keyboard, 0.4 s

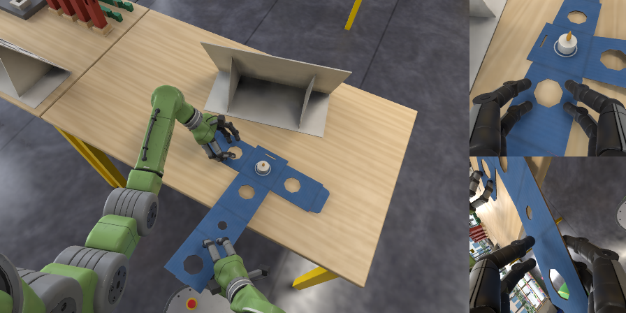R -49 780 133, -40 69 60, 8 68 -73, 35, tips 18 -25 146, 18 26 146, -18 29 146, -18 -26 146. L -10 822 463, 65 74 -15, -22 0 -97, 46, tips 18 31 146, 18 -31 147, -18 -30 147, -18 32 146. Base. Camera 851, 1 89 46, 100 -1 0

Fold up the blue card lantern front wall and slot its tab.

R> d18 r76 w31 k13 e2 j19 x13 thumb 0 5 0 index 0 -5 0 ring 0 4 0 L> a1 x1 middle 0 -1 0 ring 0 -1 1
